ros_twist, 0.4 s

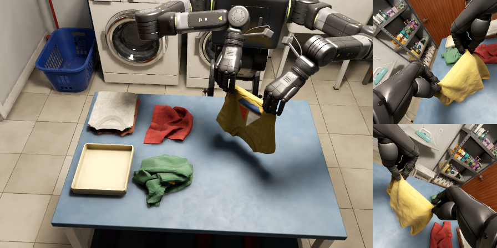R 469 -49 279, 8 7 -99, 97 -25 6, 0, tips 12 48 123, 23 58 127, 2 53 128, -12 47 122, -27 49 109. L 545 72 279, -2 -11 -99, -66 75 -7, 0, tips 20 -39 125, 22 -55 127, 5 -52 124, -13 -47 121, -28 -49 109. Base. Camera 1363 -101 1034, -68 -7 -73, -12 99 2

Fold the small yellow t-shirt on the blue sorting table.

right_twist: {linear: {x: -0.031, y: 0.073, z: -0.060}, angular: {x: 0.06, y: 0.08, z: -0.37}}
right_gripper: {position: 0.000}
right_thumb: {thumb_x: 0.000, thumb_y: 0.000, thumb_z: 0.000}
right_index: {index_x: 0.000, index_y: 0.000, index_z: 0.000}
right_middle: {middle_x: 0.000, middle_y: 0.000, middle_z: 0.000}
right_ring: {ring_x: 0.000, ring_y: 0.000, ring_z: 0.000}
right_little: {little_x: 0.000, little_y: 0.000, little_z: 0.000}
left_twist: {linear: {x: 0.011, y: 0.040, z: -0.058}, angular: {x: 0.07, y: 0.09, z: -0.37}}
left_gripper: {position: 0.000}
left_thumb: {thumb_x: 0.000, thumb_y: 0.000, thumb_z: 0.000}
left_index: {index_x: 0.000, index_y: 0.000, index_z: 0.000}
left_middle: {middle_x: 0.000, middle_y: 0.000, middle_z: 0.000}
left_ring: {ring_x: 0.000, ring_y: 0.000, ring_z: 0.000}
left_little: {little_x: 0.000, little_y: 0.000, little_z: 0.000}
cmd_vel: {linear: {x: 0.000, y: 0.000}, angular: {z: 0.000}}
